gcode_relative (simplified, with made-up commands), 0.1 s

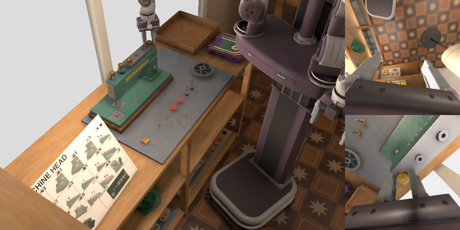R 333 -546 258, 1 -1 -100, 95 -33 1, 33. L 294 359 432, 0 0 -100, 0 100 0, 94. Base. Camera 1072 623 1230, -41 -55 -73, -80 60 -1

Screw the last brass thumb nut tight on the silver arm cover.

T1 G91 G1 X0.5 Y0.0 Z-0.1 A-0.2 B0.1 C11.8 S32.4
